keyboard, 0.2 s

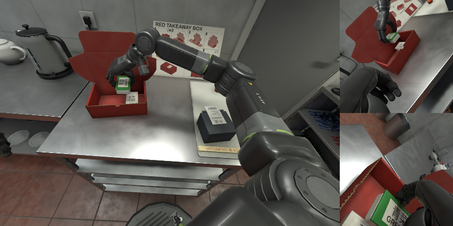R -173 348 460, -8 97 24, -99 -5 -16, 49, tips 15 15 124, 24 78 125, 6 79 125, -10 43 56, -22 42 51. L -355 301 99, 5 99 13, -37 14 -92, 32, tips 15 -23 124, 21 -70 125, 4 -71 125, -13 -71 121, -27 -73 109. Base. Head -33 41. Camera 1274, 6 75 66, 100 -8 0

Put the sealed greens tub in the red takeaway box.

R> a39 f3 s6 q1 x15
